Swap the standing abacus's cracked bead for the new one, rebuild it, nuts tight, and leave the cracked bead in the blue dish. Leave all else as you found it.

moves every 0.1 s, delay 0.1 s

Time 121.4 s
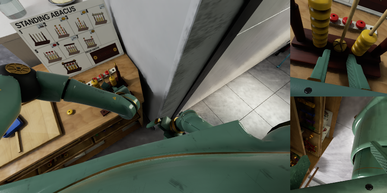C562 R515661281443582494574548453110e599598237 L457632329449557564578500562031e426558292

L496502505
L492504509500501500500e493502497
L491503511e490504495
L491501510e490503496
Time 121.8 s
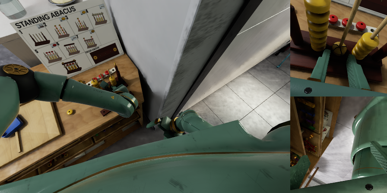C562 R515662281443582494574548453110e599599237 L455633331450557564579500562031e425559291

L491500510e492500498
L492499510
L495499507
hold
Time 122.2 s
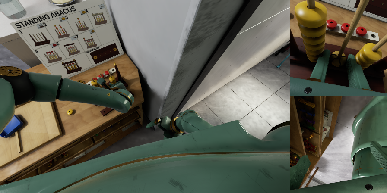C562 R515662281443582494574548453110e599599237 L452633336450557565579500561031e422559290

hold
L500499499500500500492
hold
hold
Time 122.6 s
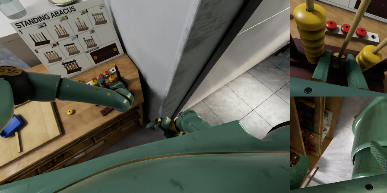C562 R515662281443582494574548453110e599599237 L452633336450557565579500561028e422559290

hold
L500500500500500500494
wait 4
L500489499
L500478499
L500470500
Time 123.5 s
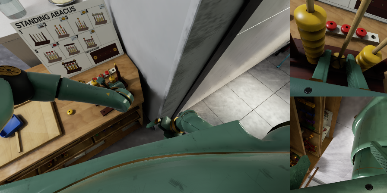C562 R515662281443582494574548453110e599599237 L452632336450557565579500561028e421558290

L500466500
L500464500
L500463500
L500464500e494475503
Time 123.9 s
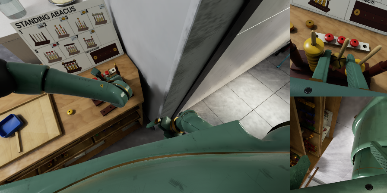C562 R515662281443582494574548453110e599599237 L452618336450558565579500561028e417550291

L500464500
L500467500
L500474500
L500485500
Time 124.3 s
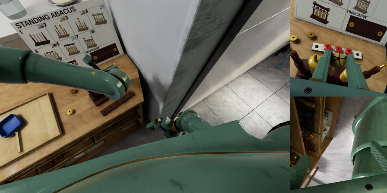C562 R515662281443582494574548453110e599599238 L452604336450558565579500561028e414541292

hold
L500499500
hold
L500499499
L502496494500499500500
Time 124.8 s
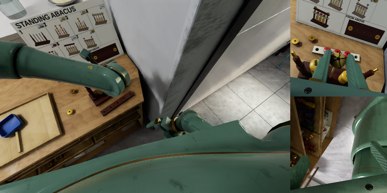C562 R515662281443582494574548453110e599599238 L452600336450557564579500561028e414538293

L502492488500498500500
L494492486500495500500
L483493487500492500500
L472494485500488500500
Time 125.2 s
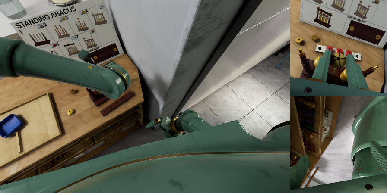C562 R515662281443582494574548453110e599599238 L451597332448557563577500564028e414535293

L464493483500485500500
L457495479500483500500
L452498477499482500500
L450504476499483501500e475493486
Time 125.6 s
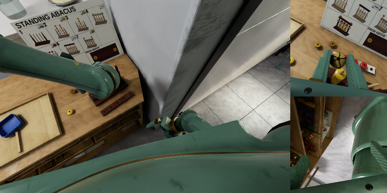C562 R515662281443582494574548453110e599599238 L437595325437558552563499578028e408528290

L450509476500485501500e471499483
L451514476500487500500e468506479
L452516476500489500500e468510476
L452518477500490500500e468513473
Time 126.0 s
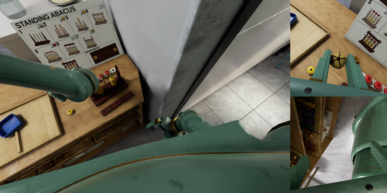C562 R515661281443582494574548453110e599598237 L416598315427558537545500589028e396527283

L452519477500490501500e469514471
L453518477500490500500e471515468
L453519477500490500500e469519461
L453519477500490500500e472520459
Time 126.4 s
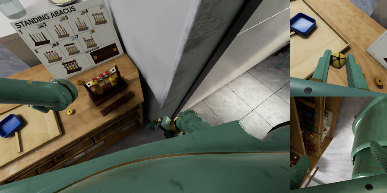C562 R515661281443582494574548453110e599598237 L396606306422558526531500595028e383533271

L453518477500490501500e476521457
L454518477500491500500e480516459
L454518477500491500500e484512462
L456518478500491500500e488510467
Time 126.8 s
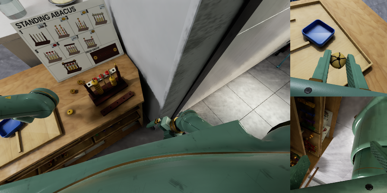C562 R515662281443582494574548453110e599599238 L376615297419558514517500599028e373541253

L458516480500491500500
L466513484500493500500
L476509488500495500500
L487505493
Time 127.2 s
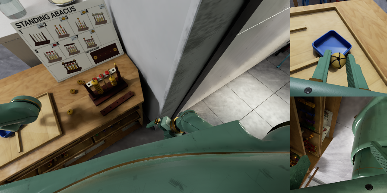C562 R515661281443582494574548453110e599598238 L359621289418558504505500600028e369544242

hold
hold
L501499500
hold
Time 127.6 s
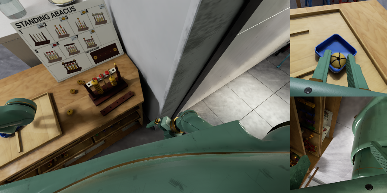C562 R515662281443582494574548453110e599598237 L356623287418558502503500600028e368544241

hold
hold
L501500500
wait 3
L493505500
L484511500
L477516499
